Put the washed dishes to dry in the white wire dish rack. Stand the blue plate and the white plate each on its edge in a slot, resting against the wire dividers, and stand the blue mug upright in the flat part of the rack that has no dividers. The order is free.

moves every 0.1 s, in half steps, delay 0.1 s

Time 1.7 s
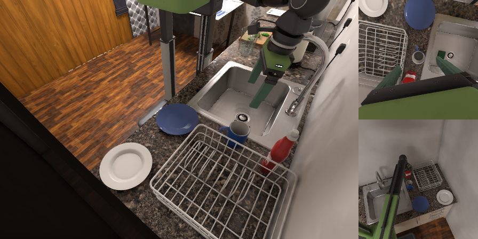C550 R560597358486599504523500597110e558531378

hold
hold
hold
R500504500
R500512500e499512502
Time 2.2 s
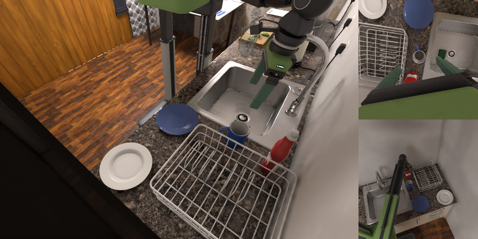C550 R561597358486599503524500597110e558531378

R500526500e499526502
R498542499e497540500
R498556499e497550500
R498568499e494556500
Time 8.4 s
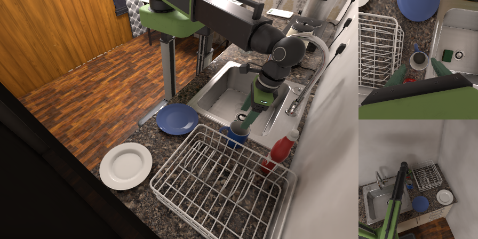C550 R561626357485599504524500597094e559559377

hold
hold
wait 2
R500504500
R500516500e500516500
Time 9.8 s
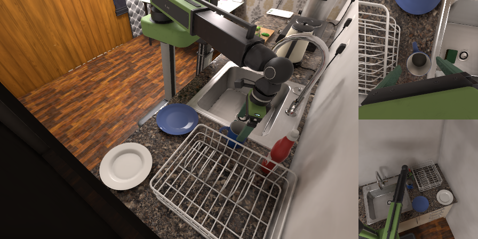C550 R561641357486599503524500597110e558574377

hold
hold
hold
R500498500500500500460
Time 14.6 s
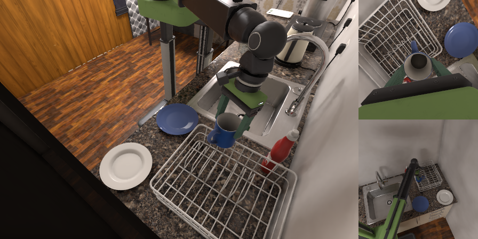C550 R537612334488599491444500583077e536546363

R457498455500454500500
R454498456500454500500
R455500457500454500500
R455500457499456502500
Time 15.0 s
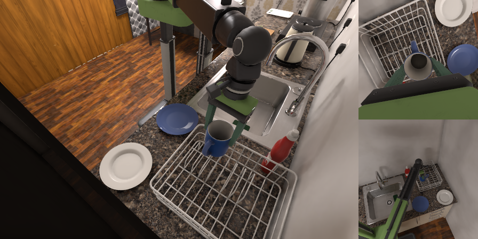C550 R529612326491599488423500563077e527545358

R455500457499456502500
R455498457499454502500
R455498457500454500500
R455498457500454500500
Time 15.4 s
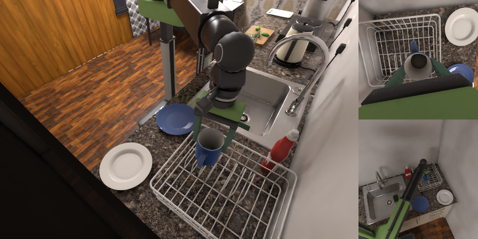C550 R521612319494599486408500539077e519546352

R455498457500454500500
R455500457500454500500
R455500457500454500500
R455500457499454502500
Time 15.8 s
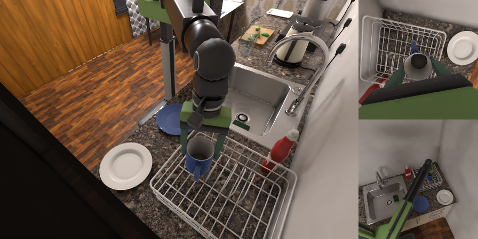C550 R514612311498599485401500512077e509545345

R457500458499456502500
R462498465499462502500
R468498470500468500500
R476498479500476500500
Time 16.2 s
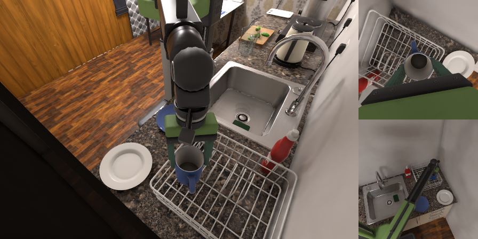C550 R506612304502599485401500486077e501545338

R484500484500482500500
R491500492
hold
R497498500498498499500
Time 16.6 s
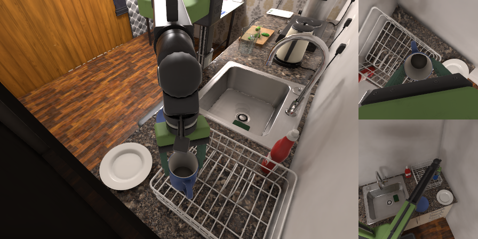C550 R504612301503599486403500476077e499546336

hold
hold
hold
R500500500
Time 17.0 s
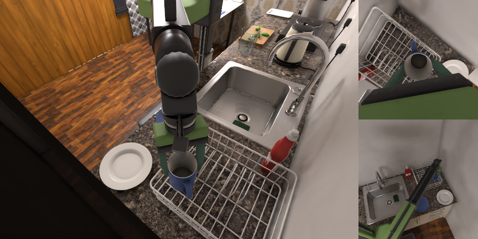C550 R504612301504599485403500475077e498546336

R500506500e501510498
R500520500e501522498
R500538500e501538498
R500554500e503550497
R500564500e502554494
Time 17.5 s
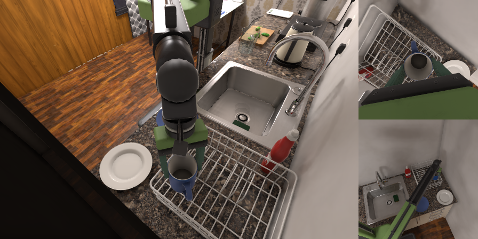C550 R504617301504599485403500475077e498551336

R500568500e502556494
R500568500e502554494
R500566500e503554497
R499564502e501554498
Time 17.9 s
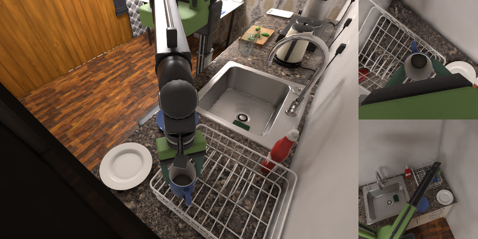C550 R504627301504599486403500475077e498561335

R499566502e501554498
R499566502e501554498
R500558500e500554500
R500546500e500548503
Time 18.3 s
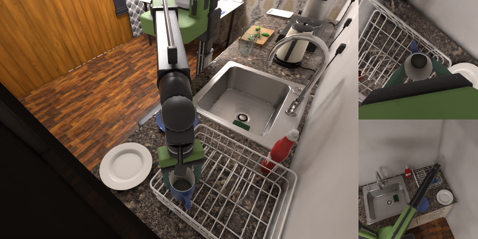C550 R504637301504599486403500475077e498571336

Re500530503
R500508500500500500500
hold
hold
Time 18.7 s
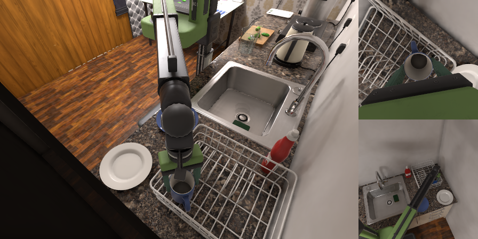C550 R504641301504599485403500475077e498575336

R500500500
hold
R500502500500500500510
hold
hold
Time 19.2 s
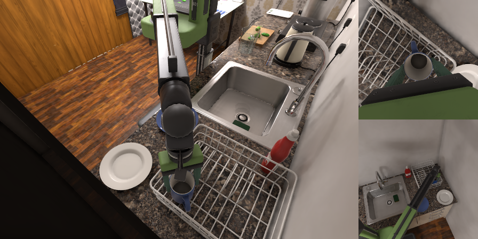C550 R504641301504599485403500475086e498575336

hold
hold
hold
R500494500
R500482500e500482500
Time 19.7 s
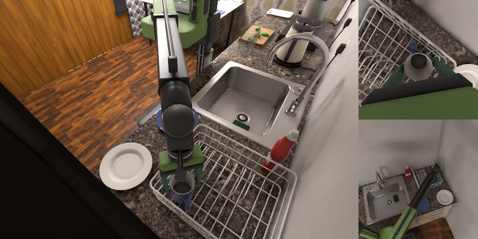C550 R504641301504599485403500475087e498575336

R500464500e500466500
R500448500e500452503
R500440500e500446503
R500444500e500444500
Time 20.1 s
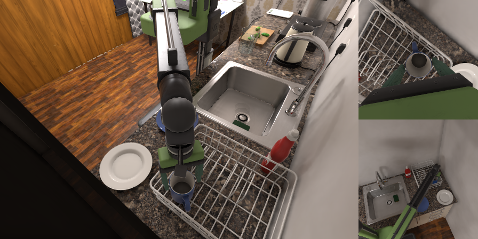C550 R504633301504599485403500475087e498567336

R500458500e500458500
hold
hold
hold
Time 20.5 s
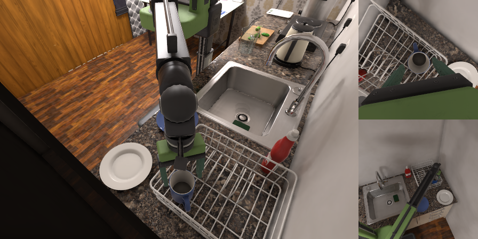C550 R504628301504599485403500475087e498562336

hold
hold
R473498514497504495500
R443496530495508488500
R408492553492514478500
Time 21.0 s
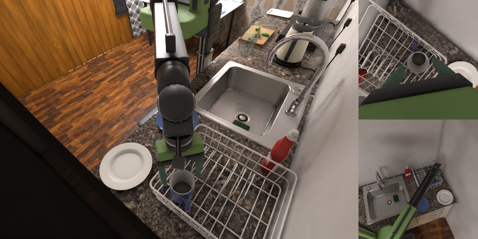C550 R500628303506598484403502477087e493562339

R389486566490518471500
R378480573490520465500
R377474574490522460496
R379464576489522454500
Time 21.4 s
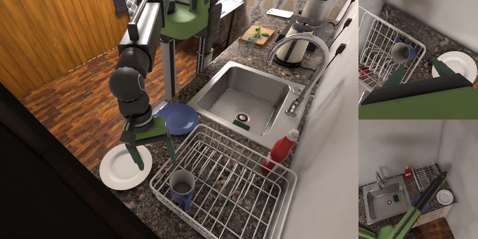C550 R480625315523594476403521488086e466562356

R383454574489522448478
R388440573489522441500
R394426570489522436475
R400410565490520431500
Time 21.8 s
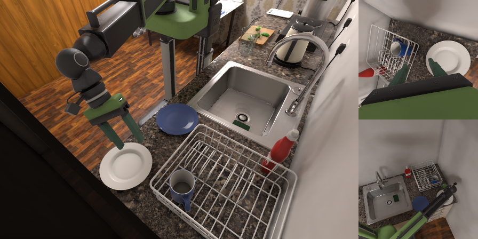C550 R460615328549580465414552498050e434562375

R406394562491518430474
R414382558494516427500
R418372557497512426491
R422366555499510423500
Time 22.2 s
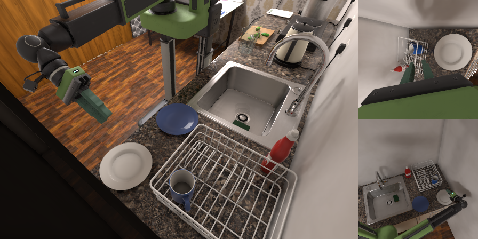C550 R444596339573552456444582503021e406562391

R425364552501508425500
R436376545504504433500
R448396537507502443500
R462420526506500455500
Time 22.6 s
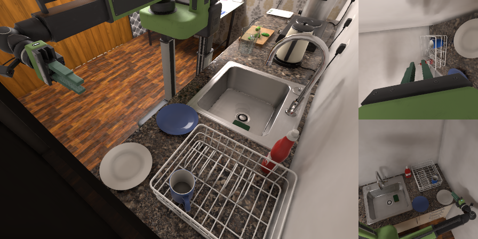C550 R433577347585524453477597506021e391562398

R475440518504498467500
R487464510
R495482503501498490500
hold
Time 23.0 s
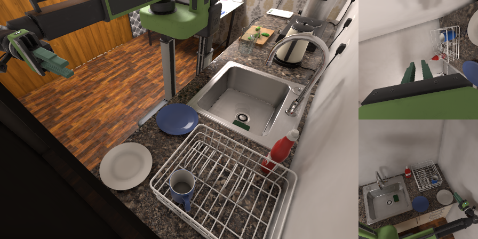C550 R428568350588509454494599509021e384562401

hold
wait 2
R501504498e503506500
R501512498e502512501
R500520500e502522501
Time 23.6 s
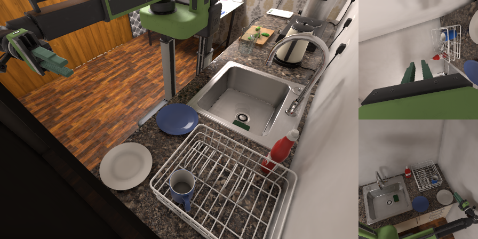C550 R428568350588509454495599509021e384562401

R500530500e502530501
R500538500e502538501
R500546500e502546501
R500554500e502550501
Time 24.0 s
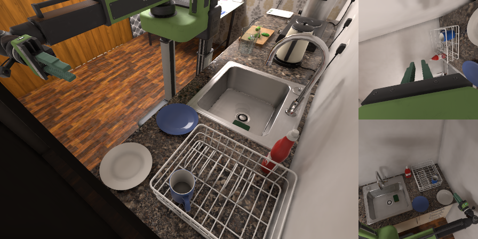C550 R428573350588509454495599509021e384569401

R500562500e502554501
R500568500e502554501
R500566500e502554501
R500564500e502554501
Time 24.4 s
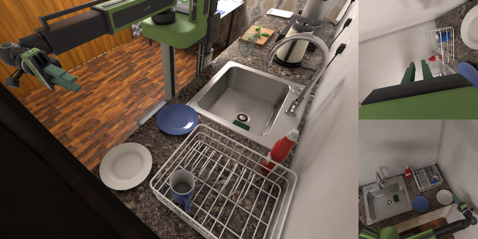C550 R428584350588510454494599510021e384578401

R500560500e502554501
R500560500e502554501
R500560500e502554501
R500560500e500554500
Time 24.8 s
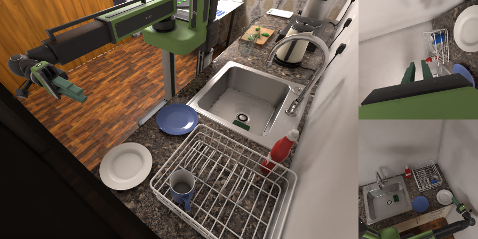C550 R428594350588510454494599510021e384588401

R500560500e500554500
R500560500e500554500
R500560500e500554500
R500560500e500554500
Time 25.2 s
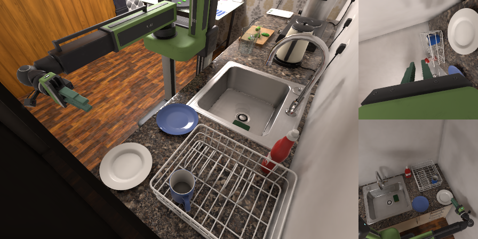C550 R428604350588510454494599510021e384598401

R500560500e500554500
R500562500e500554500
R500558500e500554500
R500558500e500554500
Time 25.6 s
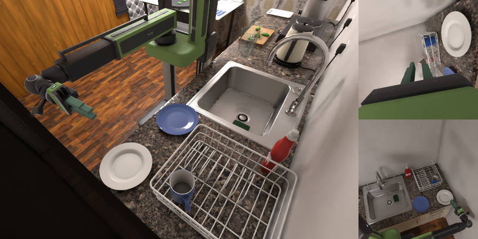C550 R428614350588510454494599510021e384608401

R500560500e500554500
R500562500e500554500
R500560500e500554500
R500558500e500554500
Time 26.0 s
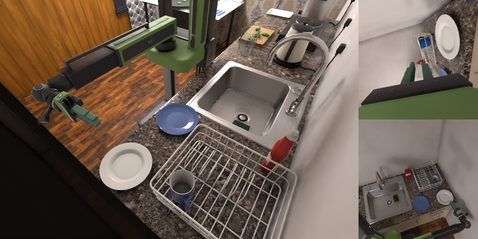C550 R428624350588510454494599510021e384618401

R500558500e500554500
R500560500e500554500
R500562500e500554500
R500558500e500554500
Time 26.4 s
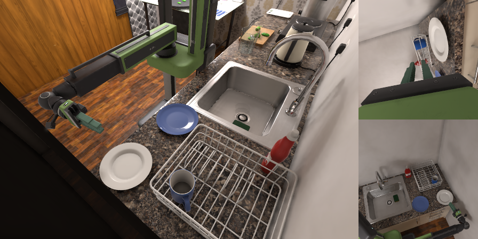C550 R428634350588510454494599510021e384628401

R500560500e500554500
R500558500e500554500
R500558500e500554500
R498552499e500554500
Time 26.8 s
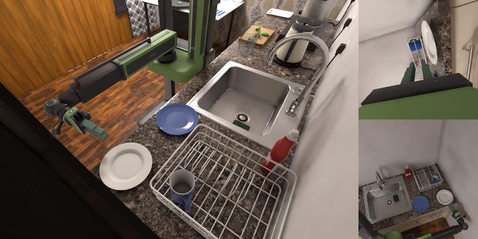C550 R428644350588510454494599510021e384638401

R498546499e500554500
R500536500e500542500
R500526500e502528501
R500516500e502516501
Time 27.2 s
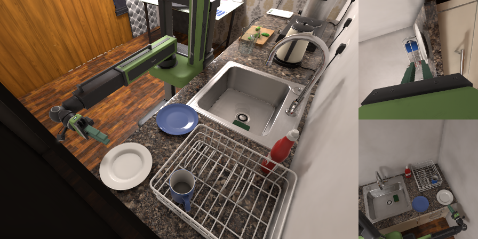C550 R428652350588508454495599509021e384646401

hold
R500502500
hold
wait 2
R499512502503500505500
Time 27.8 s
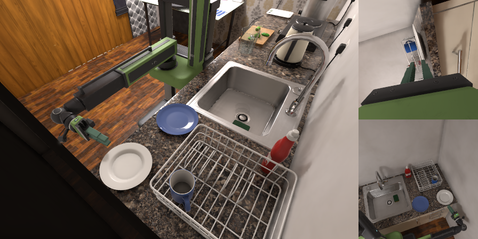C550 R428653350588508454495599509021e384647401

R499524502505500510500
R499528502507500511500
R500524500505500510500
R507516495
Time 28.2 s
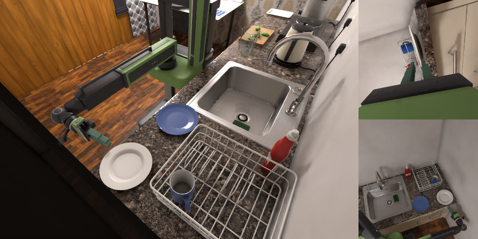C550 R428657350588514454490599512021e384647401

R512510489502498504500
R522504480502496501500
R529504472502494501500
R533502467502492501500
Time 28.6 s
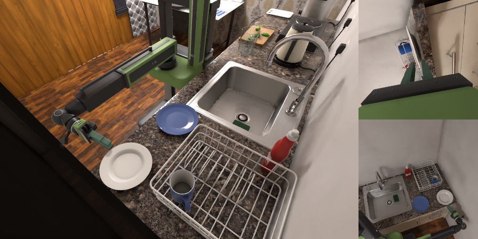C550 R431658347588516456488598513021e386647397

R533502467500492500500
R529500472500494500500
R522500480500496500500
hold
